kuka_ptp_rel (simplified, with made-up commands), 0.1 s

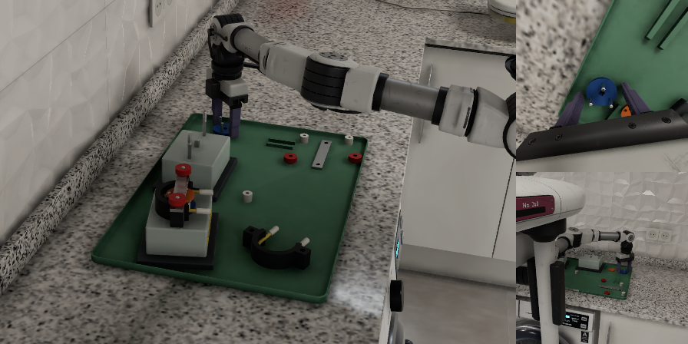R joints -10 95 100 55 80 85 86, 881 -195 920, 0 0 -100, -77 64 0, 68. Torso joints 662. Base. Camera 255 1425 1762, 28 -83 -48, -94 -34 5

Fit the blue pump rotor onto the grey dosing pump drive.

PTP_REL {A1 0.11, A2 -0.04, A3 0.03, A4 -0.23, A5 -0.01, A6 0.00, A7 0.12}
